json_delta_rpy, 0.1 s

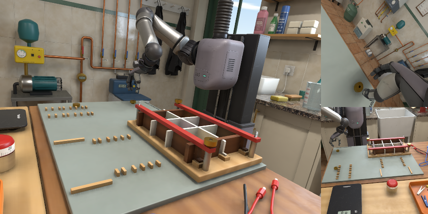R 365 -166 78, -1 -1 -100, 16 -99 1, 35, tips 12 15 104, 20 63 105, 5 63 105, -8 34 56. Base. Camera 807 693 261, -55 -79 -25, -83 54 12

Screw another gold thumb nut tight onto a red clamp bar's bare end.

{"arm": {"position": {"x": 0.0, "y": -0.2, "z": -6.3}}}
